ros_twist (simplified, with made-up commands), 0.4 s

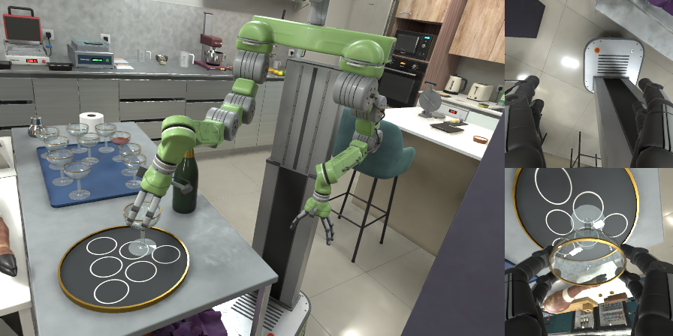R 677 -146 211, 18 -29 -94, 84 54 -1, 82, tips 19 -50 147, 18 47 147, -18 46 147, -18 -49 147. L 133 188 5, 0 0 -100, 0 -100 0, 126, tips 18 74 147, 18 -74 147, -18 -74 147, -18 74 147. Base. Camera 1249 435 744, -82 -40 -42, -49 86 14

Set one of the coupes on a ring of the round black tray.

right_twist: {linear: {x: 0.000, y: 0.001, z: -0.168}, angular: {x: 0.00, y: 0.00, z: 0.00}}
right_gripper: {position: 0.067}
right_thumb: {thumb_x: 0.000, thumb_y: 0.000, thumb_z: 0.000}
right_index: {index_x: 0.000, index_y: 0.000, index_z: 0.000}
right_middle: {middle_x: 0.000, middle_y: 0.000, middle_z: 0.000}
right_ring: {ring_x: 0.000, ring_y: 0.000, ring_z: 0.000}
left_twist: {linear: {x: 0.000, y: 0.000, z: 0.000}, angular: {x: 0.00, y: 0.00, z: 0.00}}
left_gripper: {position: 0.126}
left_thumb: {thumb_x: 0.000, thumb_y: 0.000, thumb_z: 0.000}
left_index: {index_x: 0.000, index_y: 0.000, index_z: 0.000}
left_middle: {middle_x: 0.000, middle_y: 0.000, middle_z: 0.000}
left_ring: {ring_x: 0.000, ring_y: 0.000, ring_z: 0.000}
cmd_vel: {linear: {x: 0.000, y: 0.000}, angular: {z: 0.000}}
